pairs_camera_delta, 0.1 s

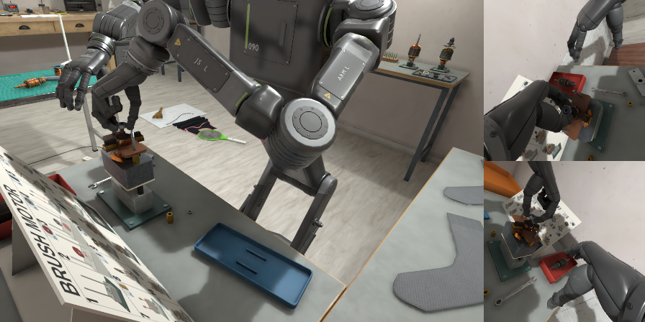R -374 -141 727, -11 97 23, -13 22 -97, 96, tips 15 -12 123, 21 106 124, 4 106 125, -13 107 122, -29 105 102. L -252 -77 614, -6 86 51, 99 -1 13, 14, tips 16 -32 125, 24 -61 126, 7 -61 126, -10 -43 56, -22 -42 51. Base. Camera 1303, 6 -85 -52

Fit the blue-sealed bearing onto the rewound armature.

R: position x=+0 y=+0 z=+0 grip=-1 thumb thumb_x=+0 thumb_y=-1 thumb_z=+0 index index_x=+0 index_y=+0 index_z=+0 middle middle_x=+0 middle_y=+0 middle_z=+0 little little_x=+0 little_y=-1 little_z=+0 | L: position x=+0 y=+0 z=+1 rotation rx=+0.0 ry=+0.1 rz=-0.1 grip=-14 thumb thumb_x=+2 thumb_y=-12 thumb_z=-3 index index_x=-2 index_y=+10 index_z=-3 middle middle_x=+0 middle_y=+3 middle_z=-2 ring ring_x=+0 ring_y=+1 ring_z=+0 little little_x=+0 little_y=+0 little_z=+0 | base forward=+0 left=+0 turn_left=+0.0
